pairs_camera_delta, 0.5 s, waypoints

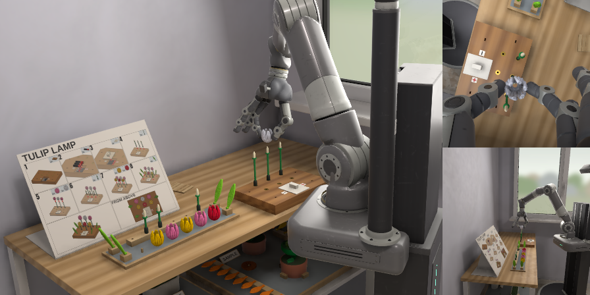R 148 -48 1970, -17 98 10, -83 -20 52, 29, tips 0 -28 176, 30 95 177, 0 24 178, -30 97 176. Base. Camera 1608, -6 -94 -33

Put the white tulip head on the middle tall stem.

position x=+0 y=+5 z=+1 rotation rx=+0.3 ry=+0.1 rz=-0.2 grip=-15 thumb thumb_x=+0 thumb_y=+8 thumb_z=-3 index index_x=+0 index_y=+0 index_z=+0 middle middle_x=+0 middle_y=-12 middle_z=-4 ring ring_x=+0 ring_y=-1 ring_z=+0 | base forward=+0 left=+0 turn_left=+0.0
